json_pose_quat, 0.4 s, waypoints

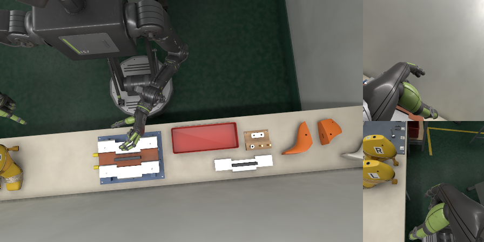R 320 -379 1032, 46 19 -87, -40 -83 -39, 61, tips 15 -7 124, 15 96 126, 6 43 75, -10 40 66, -22 39 60. L 434 43 1048, 44 -90 -1, -85 -41 -34, 90, tips 15 6 124, 24 -96 126, 6 -100 125, -10 -40 67, -21 -39 60. Base. Camera 470 295 1861, -9 1 -100, 9 100 0
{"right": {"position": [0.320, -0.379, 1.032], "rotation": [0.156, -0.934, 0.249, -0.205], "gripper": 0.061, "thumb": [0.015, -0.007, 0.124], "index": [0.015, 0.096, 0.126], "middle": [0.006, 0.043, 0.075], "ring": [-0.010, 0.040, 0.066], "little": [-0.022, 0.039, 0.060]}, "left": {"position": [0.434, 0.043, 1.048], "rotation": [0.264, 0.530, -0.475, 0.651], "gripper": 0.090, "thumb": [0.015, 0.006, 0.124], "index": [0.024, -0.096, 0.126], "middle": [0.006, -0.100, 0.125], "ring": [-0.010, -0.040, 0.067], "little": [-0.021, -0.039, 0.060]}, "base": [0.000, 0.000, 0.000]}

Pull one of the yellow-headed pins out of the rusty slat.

{"right": {"position": [0.364, -0.353, 1.034], "rotation": [0.285, -0.939, 0.091, -0.169], "gripper": 0.037, "thumb": [0.015, 0.010, 0.125], "index": [0.015, 0.076, 0.126], "little": [-0.021, 0.038, 0.060]}, "left": {"position": [0.443, -0.001, 1.056], "rotation": [0.265, 0.527, -0.555, 0.587], "gripper": 0.053, "thumb": [0.015, -0.013, 0.124], "index": [0.024, -0.077, 0.125], "middle": [0.006, -0.081, 0.125], "ring": [-0.010, -0.040, 0.066]}}
